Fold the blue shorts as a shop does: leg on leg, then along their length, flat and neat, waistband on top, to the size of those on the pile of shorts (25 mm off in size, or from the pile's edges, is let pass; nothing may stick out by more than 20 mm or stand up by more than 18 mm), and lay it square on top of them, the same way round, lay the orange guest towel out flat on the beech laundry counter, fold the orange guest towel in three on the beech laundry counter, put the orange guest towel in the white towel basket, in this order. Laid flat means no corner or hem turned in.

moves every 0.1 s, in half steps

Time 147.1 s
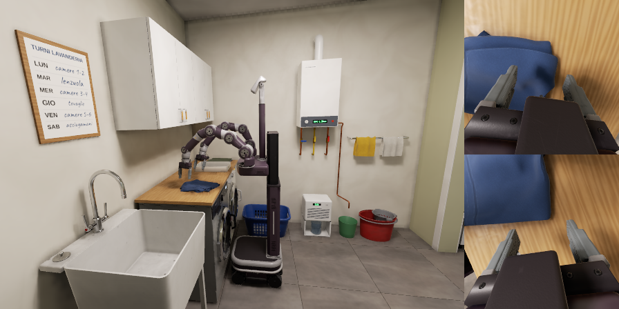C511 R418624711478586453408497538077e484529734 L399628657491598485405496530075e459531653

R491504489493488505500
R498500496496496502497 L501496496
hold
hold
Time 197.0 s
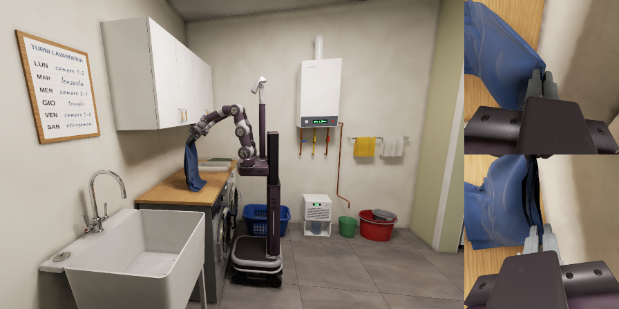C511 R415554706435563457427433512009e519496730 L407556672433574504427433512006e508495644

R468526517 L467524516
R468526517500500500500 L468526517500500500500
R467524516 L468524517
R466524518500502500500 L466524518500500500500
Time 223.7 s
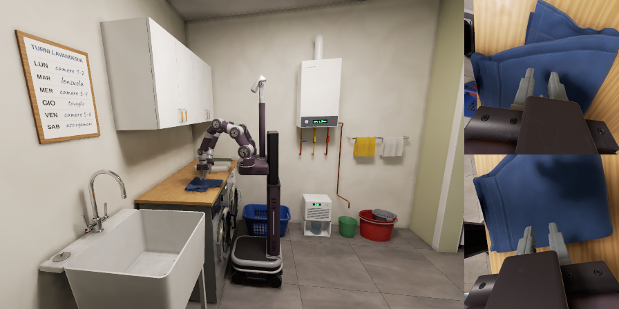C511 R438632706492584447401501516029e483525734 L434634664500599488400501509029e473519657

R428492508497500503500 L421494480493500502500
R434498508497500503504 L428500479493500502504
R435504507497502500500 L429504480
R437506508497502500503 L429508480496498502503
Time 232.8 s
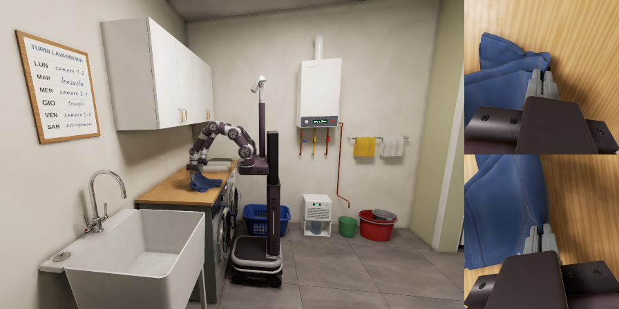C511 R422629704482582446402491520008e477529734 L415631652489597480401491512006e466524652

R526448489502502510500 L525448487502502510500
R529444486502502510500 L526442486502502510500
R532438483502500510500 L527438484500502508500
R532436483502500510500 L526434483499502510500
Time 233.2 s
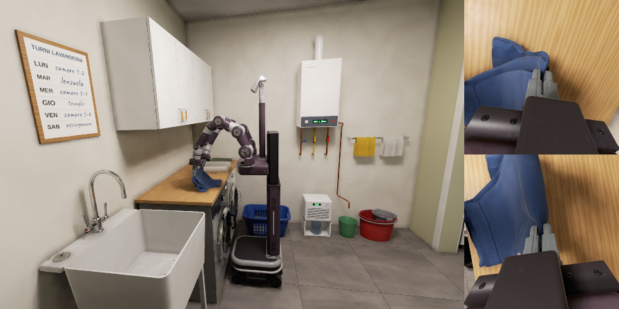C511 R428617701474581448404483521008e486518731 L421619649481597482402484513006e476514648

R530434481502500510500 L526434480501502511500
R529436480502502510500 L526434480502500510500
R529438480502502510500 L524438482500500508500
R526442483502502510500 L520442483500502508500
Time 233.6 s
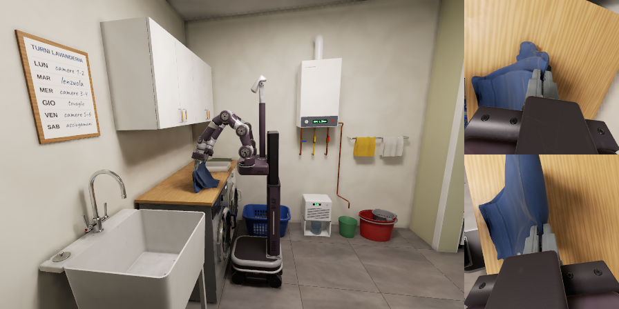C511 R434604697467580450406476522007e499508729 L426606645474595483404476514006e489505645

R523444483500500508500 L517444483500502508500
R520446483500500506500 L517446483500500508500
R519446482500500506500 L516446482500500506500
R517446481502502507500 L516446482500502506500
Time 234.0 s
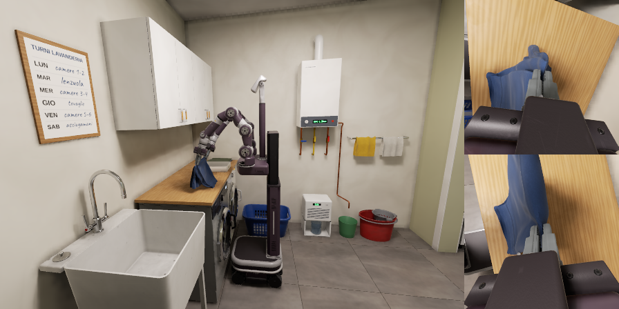C511 R438593694463579451407471523007e509502727 L429595642469594484405471515005e500499641

R517446481502502507500 L514446481500502506500
R517448483502500507500 L516448479500500506500
R516450482502500507500 L514448481500500506500
R516450482500500506500 L513452482499502507500
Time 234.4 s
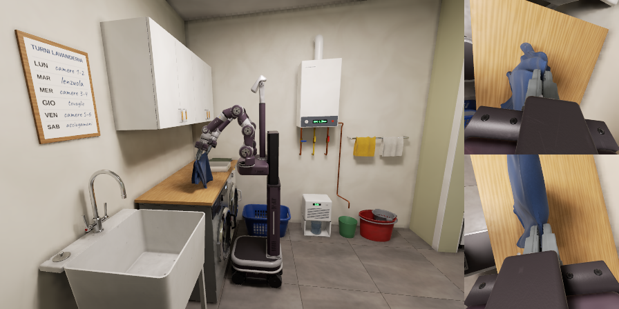C511 R441583690459578453409466523007e519498727 L431584638464592485407466515005e510496639

R516452482500502506500e523492502 L512454484500502508500e538484494
R515454484502502507500 L512456484502500507500
R513458485500502508500 L512460484500500506500
R512464487500500508500 L510464485500502506500
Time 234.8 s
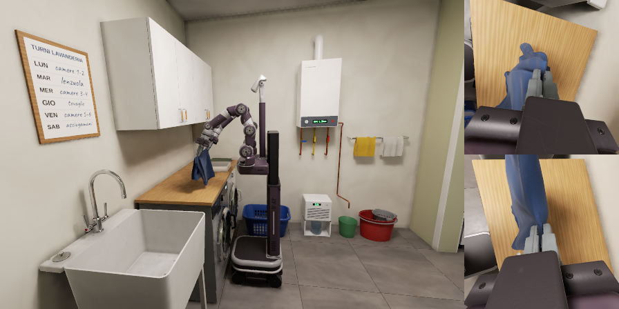C511 R443574686454576454411461524007e527495727 L433576634459590486409462516005e518493637

R509468490502500507500 L509468490500502508500
R508474491502500507500 L507474493
R507484495 L504484496499500504500
hold
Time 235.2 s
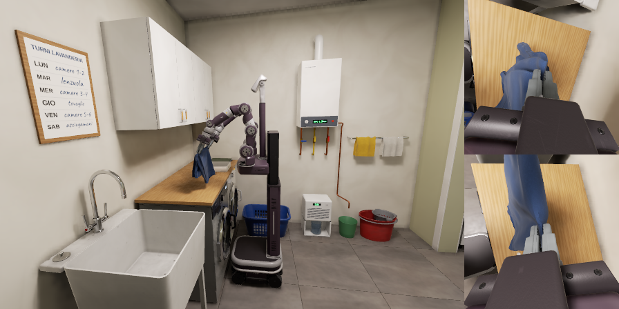C511 R445570685452575455413458524007e531494728 L434572633456589487411458517005e523493637

hold
hold
hold
R501496501
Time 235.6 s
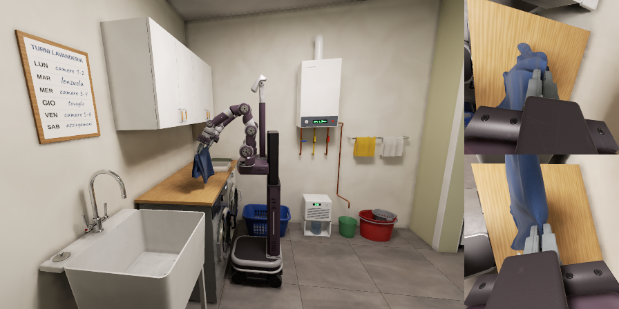C511 R444570685452575454412458524007e531494728 L434572633456589487411458517005e523493637

hold
hold
hold
hold
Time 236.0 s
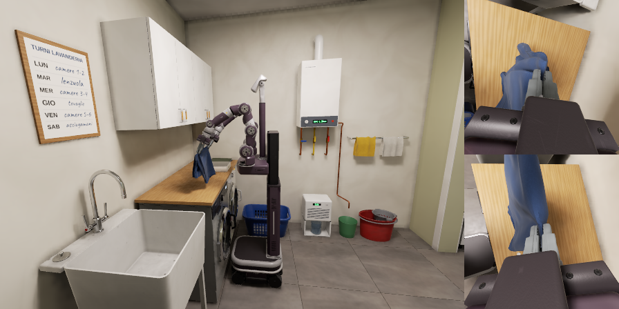C511 R444570685452575454412458524007e531494728 L434572633456589487411458517005e523493637

hold
hold
hold
hold
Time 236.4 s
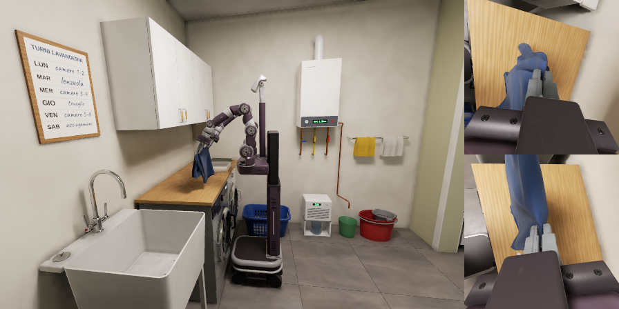C511 R444570685452575454412458524007e531494728 L434572633456589487411458517005e523493637

hold
hold
hold
hold
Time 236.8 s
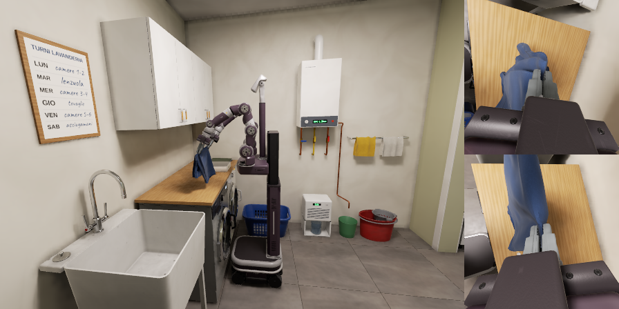C511 R444570685452575454412458524007e531494728 L434572633456589487411458517005e523493637

hold
hold
hold
hold
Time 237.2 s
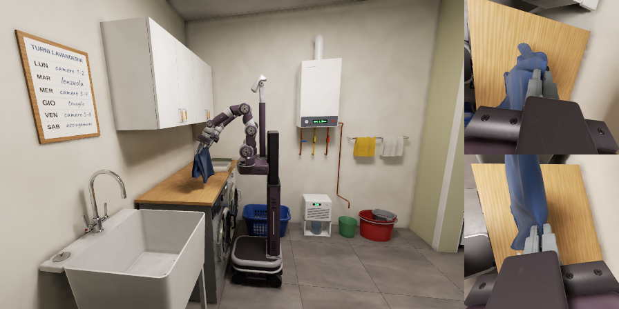C511 R444570685452575454412458524007e531494728 L434572633456589487411458517005e523493637

hold
hold
hold
hold
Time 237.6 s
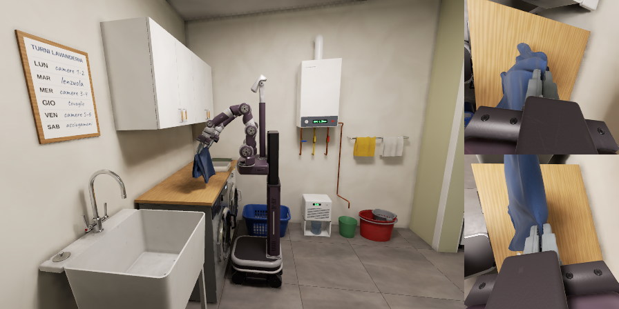C511 R444570685452575454412458524007e531494728 L434572633456589487411458517005e523493637

hold
hold
hold
hold
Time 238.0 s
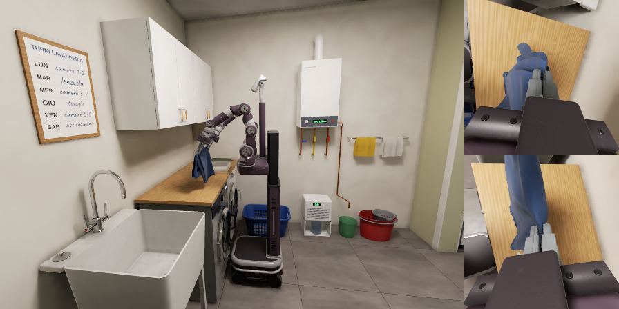C511 R444570685452575454412458524007e531494728 L434572633456589487411458517005e523493637

hold
hold
hold
hold
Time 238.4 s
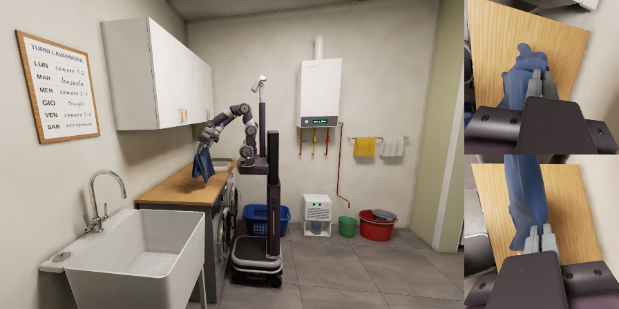C511 R444570685452575454412458524007e531494728 L434572633456589487411458517005e523493637

hold
hold
hold
hold
hold
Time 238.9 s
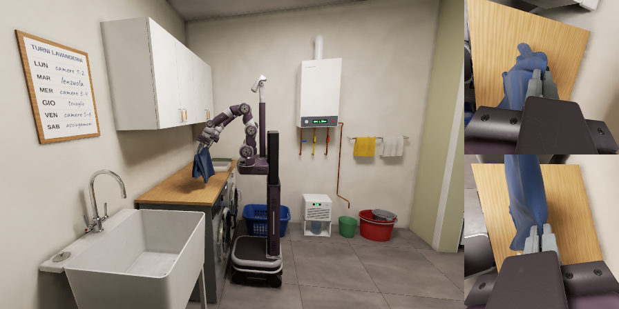C511 R444570685452575454412458524007e531494728 L434572633456589487411458517005e523493637

hold
hold
hold
hold
hold
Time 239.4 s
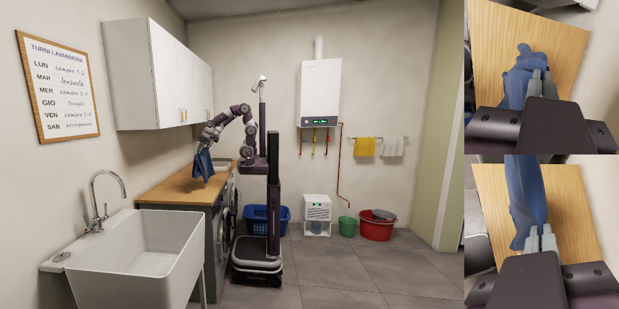C511 R444570685452575454412458524007e531494728 L434572633456589487411458517005e523493637

hold
hold
hold
hold
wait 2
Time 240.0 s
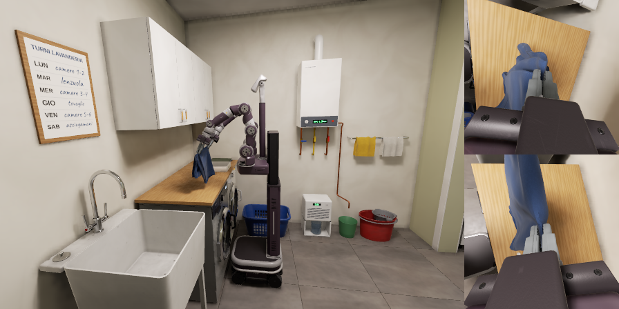C511 R444570685452575454412458524007e531494728 L434572633456589487411458517005e523493637

hold
hold
R504492498e511510502 L503492500e511514499
R507486495500502503500e516510503 L504484498499500501500e514514499
R508482494e516502503 L507478495497500503500e517506499
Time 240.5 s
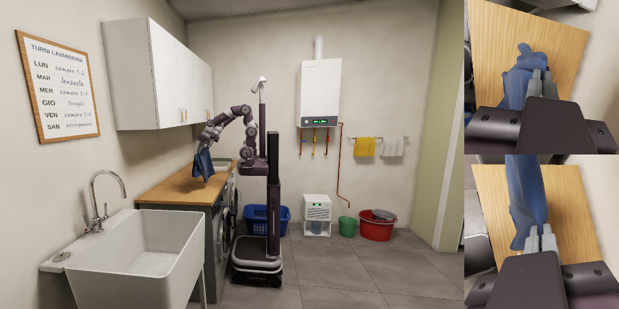C511 R445569684451575455413457524007e533495728 L434570632455588486411458517005e524495637

R509476492500502503500e513494504 L505476494497498506500e514494499
R508478491500502503500 L505478494e514494499
R508478491499502504500 L505478494497500503500
R505480494 L504480496497500503500
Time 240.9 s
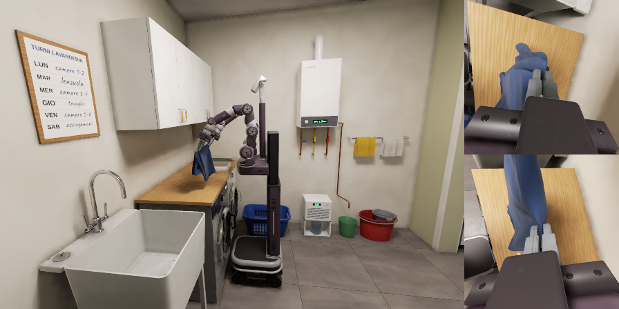C511 R446565682449573456414455525007e535494729 L435566631453587485412456517005e527494637

R507484495 L504484496497500503500
R504490498500500503500 L504490498497500503500
L503494500
hold
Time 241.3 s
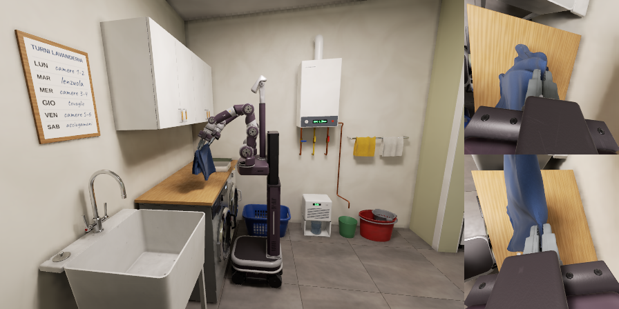C511 R447563682448573456415454525007e537493729 L436564631452586484413455518005e529494637

hold
hold
hold
B498495494
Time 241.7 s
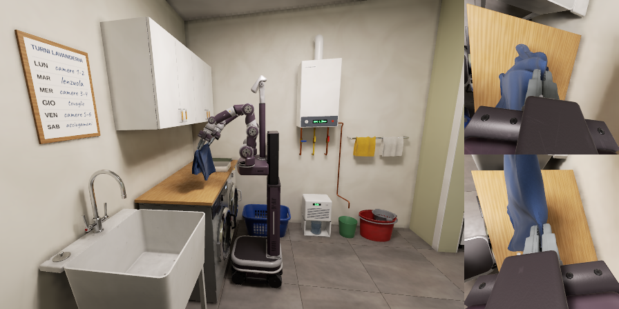C511 R447563682448573456415454525007e537493729 L435564631452586484413455518005e529494637

R503498500 B495482480
B490467462
B485455448
B482449440
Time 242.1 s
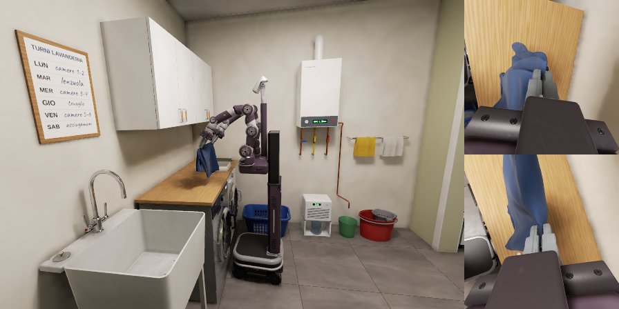C511 R454563707443573462418455535007e548494741 L437564658450586489415455528005e531494649

R507496507 L507496507 B482448440
R503498494500500500500 B484453446
B488464458
B493480476
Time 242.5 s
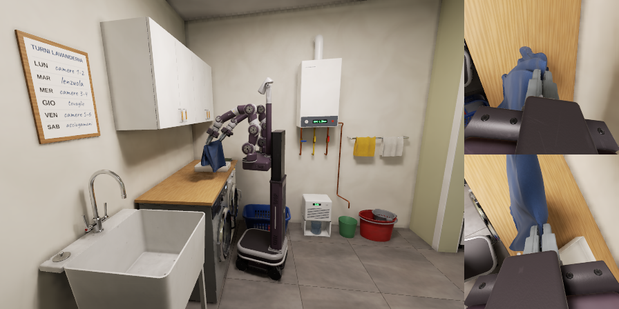C511 R470563737438573470424455547007e566493758 L446564691449586496420455540005e536494670

B498493490
B500500492
B501501485
B502500475
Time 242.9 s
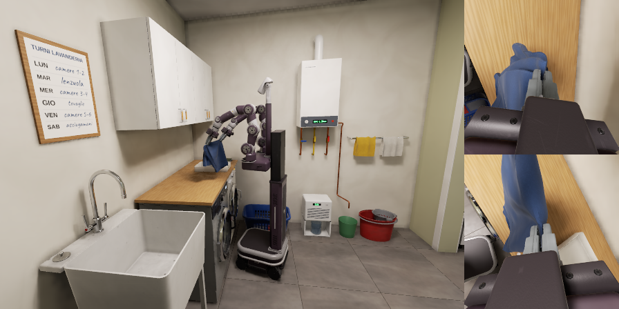C511 R469563739438573473426455549007e569493759 L444565693449586499421455542005e536494672

B502499467
B502498458
B503498451
B504499443
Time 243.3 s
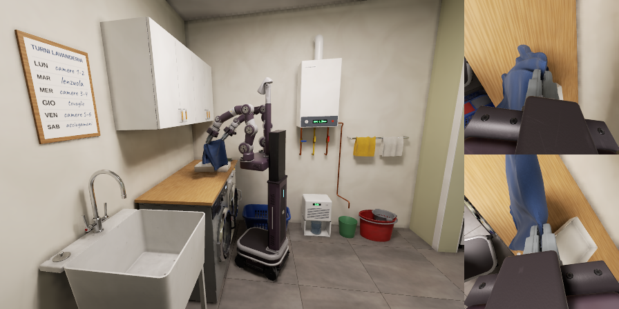C511 R474563753434573481433455558007e574493759 L443564711449586505428454552005e531494677

B504499437
B504498431
B504497426
B504497421
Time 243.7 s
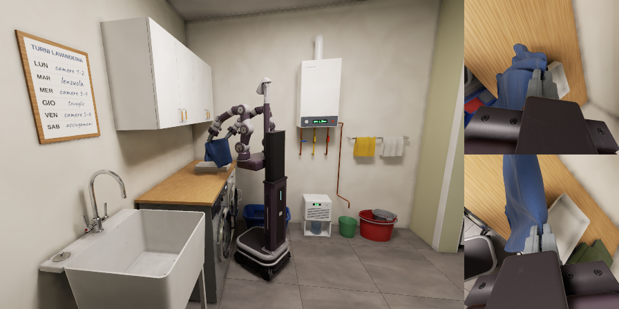C511 R483563772432573495446455571007e583493758 L444564737452586515440455565005e524494686

B504498420
B505498416
B505497414
B505497414
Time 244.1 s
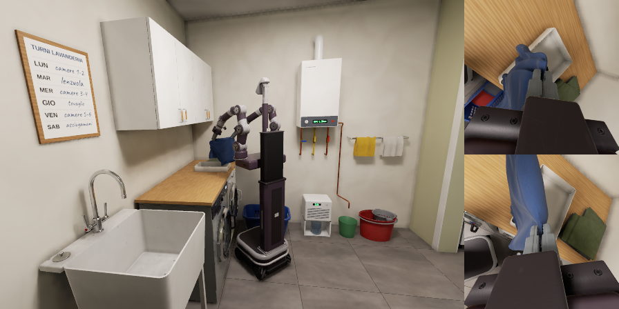C511 R499563792433573511465455582007e592493754 L453564768457586526457455578005e518494698

B504497414
B504497416
B505497417
B505498420
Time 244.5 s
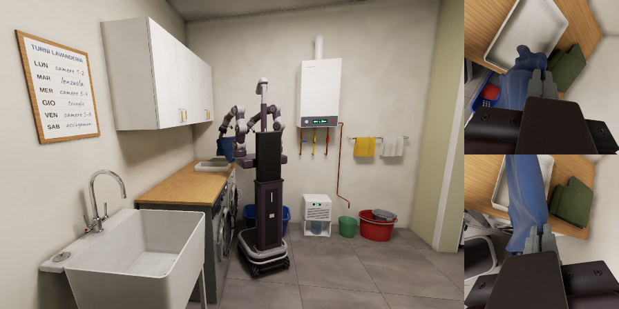C511 R520563807437573527485455588007e601493748 L469564795464586536477455586005e516494712

B504498425
B504498429
B504498434
B503498441
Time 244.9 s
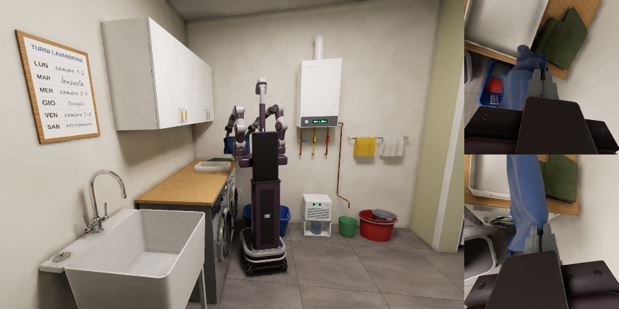C511 R539563816444573539503455589007e607493741 L487564814472586542495455589005e516494724

B502498448
B502499456
B502499463
B502499472
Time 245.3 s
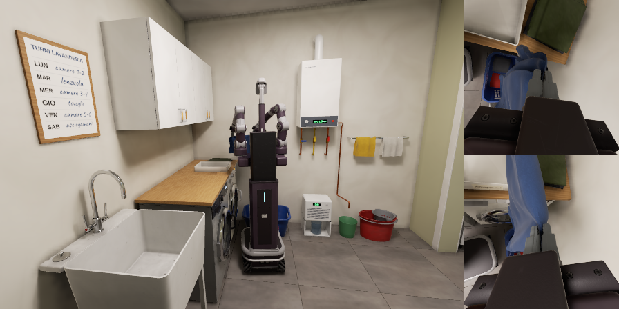C511 R552563819449573546514455588007e610493736 L500564824478586546506455589005e517494731

B501500481
B501500490
B504502494
B514507492
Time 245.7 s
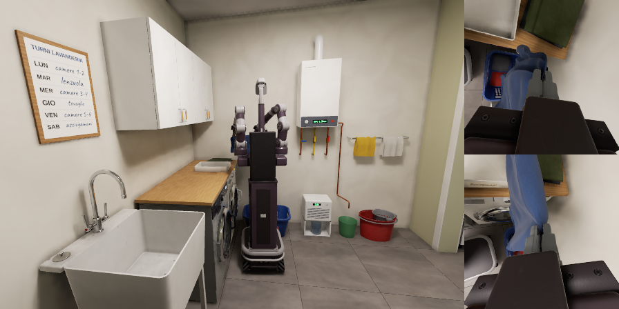C511 R555563820451573548517454587007e611493735 L503564826479586547509454588005e518494734

B528515485
B541521478
B547525475
B546525475
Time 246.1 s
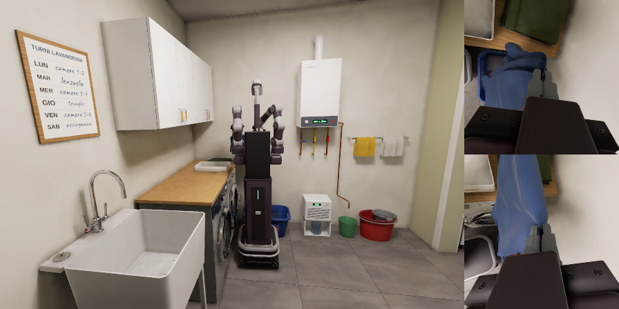C511 R553564839454573550522455586007e605494748 L502565849482586547514455588005e512494752

B539521479
B527514485
B513506493
hold
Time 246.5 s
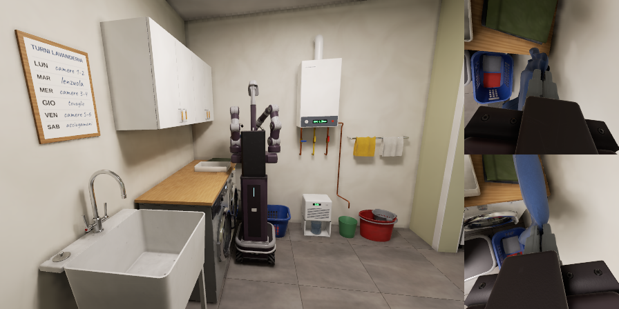C511 R553564849456573552525455585007e601493757 L502565861484586548518455587005e508494765

hold
hold
hold
hold
